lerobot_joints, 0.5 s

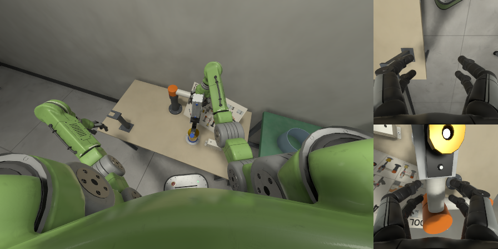R joints -3 9 49 49 59 -130 -22, 587 -122 1013, 5 20 -98, 25 95 21, 56, tips 18 -36 146, 18 36 146, -18 36 146, -18 -36 146. L joints 41 -17 74 52 126 141 58, 393 468 1019, 0 -1 -100, -89 45 0, 88, tips 19 52 146, 18 -52 147, -18 -52 147, -18 52 147. Torso joints 840. Base. Camera 97 -4 1667, 45 -4 -89, -9 -100 0
{"right_j1.pos": -2.8, "right_j2.pos": 9.4, "right_j3.pos": 49.4, "right_j4.pos": 48.5, "right_j5.pos": 58.8, "right_j6.pos": -129.9, "right_j7.pos": -22.4, "right_grip.pos": 44, "right_thumb_x.pos": 18.4, "right_thumb_y.pos": -35.8, "right_thumb_z.pos": 146.2, "right_index_x.pos": 18.4, "right_index_y.pos": 36.0, "right_index_z.pos": 146.2, "right_middle_x.pos": -18.4, "right_middle_y.pos": 35.7, "right_middle_z.pos": 146.2, "right_ring_x.pos": -18.4, "right_ring_y.pos": -35.8, "right_ring_z.pos": 146.3, "left_j1.pos": 41.1, "left_j2.pos": -16.9, "left_j3.pos": 74.4, "left_j4.pos": 51.5, "left_j5.pos": 125.9, "left_j6.pos": 140.6, "left_j7.pos": 58.1, "left_grip.pos": 70, "left_thumb_x.pos": 18.5, "left_thumb_y.pos": 52.0, "left_thumb_z.pos": 146.5, "left_index_x.pos": 18.4, "left_index_y.pos": -52.0, "left_index_z.pos": 146.6, "left_middle_x.pos": -18.4, "left_middle_y.pos": -51.7, "left_middle_z.pos": 146.6, "left_ring_x.pos": -18.4, "left_ring_y.pos": 52.1, "left_ring_z.pos": 146.9, "t1.pos": 840.4, "forward.pos": 0.0, "left.pos": 0.0, "turn_left.pos": 0.0}

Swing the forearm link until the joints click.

{"right_j1.pos": -2.2, "right_j2.pos": 8.7, "right_j3.pos": 53.8, "right_j4.pos": 47.3, "right_j5.pos": 62.0, "right_j6.pos": -134.4, "right_j7.pos": -19.4, "right_grip.pos": 44, "right_thumb_x.pos": 18.4, "right_thumb_y.pos": -36.0, "right_thumb_z.pos": 146.4, "right_index_x.pos": 18.4, "right_index_y.pos": 35.7, "right_index_z.pos": 146.4, "right_middle_x.pos": -18.4, "right_middle_y.pos": 35.5, "right_middle_z.pos": 146.3, "right_ring_x.pos": -18.4, "right_ring_y.pos": -35.7, "right_ring_z.pos": 146.3, "left_j1.pos": 41.1, "left_j2.pos": -16.9, "left_j3.pos": 74.5, "left_j4.pos": 51.5, "left_j5.pos": 125.9, "left_j6.pos": 140.6, "left_j7.pos": 58.0, "left_grip.pos": 70, "left_thumb_x.pos": 18.5, "left_thumb_y.pos": 52.2, "left_thumb_z.pos": 146.5, "left_index_x.pos": 18.4, "left_index_y.pos": -51.8, "left_index_z.pos": 146.5, "left_middle_x.pos": -18.4, "left_middle_y.pos": -52.0, "left_middle_z.pos": 146.6, "left_ring_x.pos": -18.4, "left_ring_y.pos": 52.3, "left_ring_z.pos": 146.8, "t1.pos": 840.4, "forward.pos": 0.0, "left.pos": 0.0, "turn_left.pos": 0.0}
